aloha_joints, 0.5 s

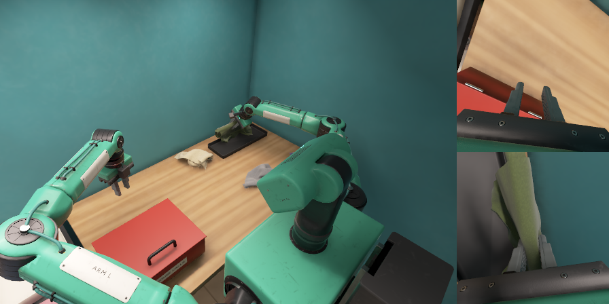R joints 93 59 -94 73 80 -53 -71, 789 -510 87, 61 0 -79, 79 0 61, 20. L joints 111 31 -106 83 108 -87 70, 663 165 153, 1 -1 -100, 35 -94 1, 31. Torso joints 543. Base. Camera -63 374 841, 56 -56 -61, -69 -72 3
[1.937, 0.536, -1.849, 1.453, 1.890, -1.513, 1.220, 0.28, 1.616, 1.027, -1.634, 1.282, 1.401, -0.921, -1.245, 0.18, 0.543, 0.000, 0.000, 0.000]

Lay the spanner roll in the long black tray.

[1.936, 0.537, -1.850, 1.455, 1.889, -1.511, 1.221, 0.28, 1.581, 1.068, -1.640, 1.355, 1.332, -0.827, -1.173, 0.13, 0.544, 0.000, 0.000, 0.000]
